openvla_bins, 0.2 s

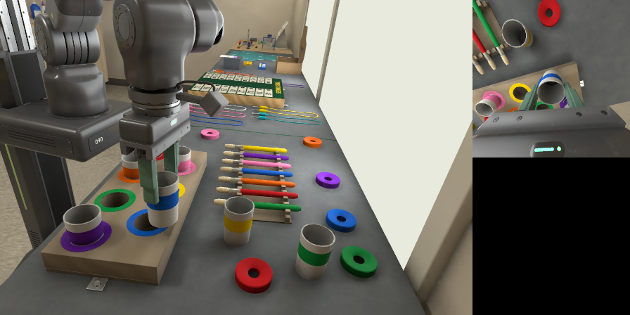R -115 42 455, -6 89 45, -29 42 -86, 51. Camera 382, 7 -89 -46

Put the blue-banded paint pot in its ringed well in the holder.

111 125 138 128 128 128 109
